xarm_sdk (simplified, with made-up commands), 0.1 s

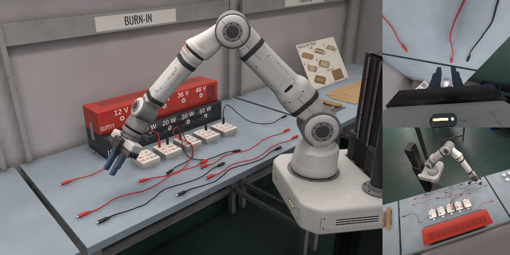R 725 -55 125, 56 20 -80, -61 76 -24, 23. Base. Camera 547 1020 708, -8 -92 -39, -99 10 -4
arm.set_servo_cartesian([724.6, -54.6, 125.2, -163.3, 33.0, -132.1])
arm.set_gripper_position(181)
base.move(0.0, 0.0, 0.0)

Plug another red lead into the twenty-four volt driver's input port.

arm.set_servo_cartesian([761.1, -20.3, 102.0, -172.4, 39.2, -140.9])
base.move(0.2, 0.0, 0.0)
